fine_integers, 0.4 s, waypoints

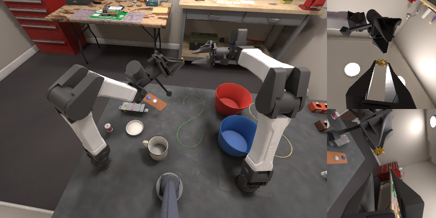R 486 -48 278, 5 99 -13, 20 12 97, 42. L 443 12 275, 55 -74 39, 83 49 -25, 28. Camera -86 10 637, 60 8 -80, 14 -99 0
48565,-4820,27770,-2779,-22788,-20066,4200,44284,1202,27501,3927,11719,-10574,2754

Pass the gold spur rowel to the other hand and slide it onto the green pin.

45638,-1520,28140,-2960,-22787,-19696,4200,44290,1204,27481,3936,11739,-10556,2520
